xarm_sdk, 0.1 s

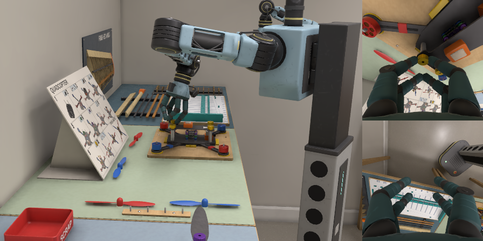R 325 -424 254, 0 0 -100, -70 71 0, 42, tips 19 -29 131, 19 29 131, -19 29 131, -19 -29 131. L 404 204 88, 10 34 -93, -96 27 -1, 16, tips 19 17 131, 19 -15 131, -19 -5 127, -19 7 127. Base. Camera -485 1550 509, 51 -82 -26, -84 -54 2
right.set_servo_cartesian([325.3, -423.6, 254.3, -179.9, 0.1, -135.4])
right.set_gripper_position(319)
right.move_thumb(18.6, -29.2, 130.6)
right.move_index(18.6, 29.0, 131.4)
right.move_middle(-18.6, 29.0, 131.4)
right.move_ring(-18.6, -29.0, 131.4)
left.set_servo_cartesian([403.5, 204.2, 88.1, -179.6, 20.8, -105.8])
left.set_gripper_position(120)
left.move_thumb(19.1, 16.6, 130.5)
left.move_index(18.6, -15.4, 130.9)
left.move_middle(-18.6, -5.2, 127.1)
left.move_ring(-18.6, 6.5, 127.4)
base.move(0.0, 0.0, 0.0)

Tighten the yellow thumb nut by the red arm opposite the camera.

right.set_servo_cartesian([325.5, -423.7, 254.0, -179.9, 0.1, -135.4])
right.move_thumb(18.6, -29.9, 131.2)
right.move_index(18.6, 29.3, 131.4)
right.move_middle(-18.6, 29.3, 131.4)
right.move_ring(-18.6, -29.3, 131.4)
left.set_servo_cartesian([411.7, 198.9, 88.8, -179.7, 20.8, -143.3])
left.set_gripper_position(8)
left.move_thumb(18.9, 4.7, 126.2)
left.move_index(18.6, 3.6, 122.7)
left.move_middle(-18.6, 3.0, 123.3)
left.move_ring(-18.6, -2.4, 123.6)
